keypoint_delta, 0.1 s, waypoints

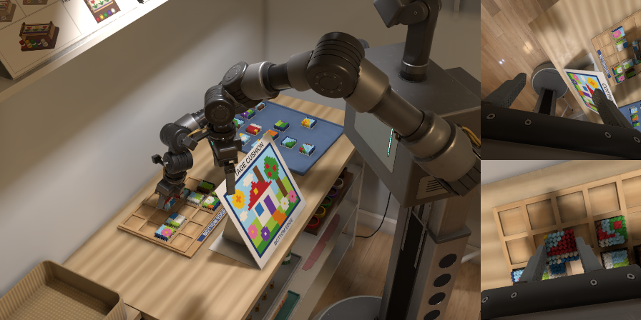R -291 1258 1408, -31 93 18, 48 -1 88, 49. L -69 895 1089, 0 100 0, -29 0 96, 110. Base. Camera 1330, -2 61 79, 100 3 0

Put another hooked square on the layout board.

R492510475489492516480492499 L499500501 B500500499
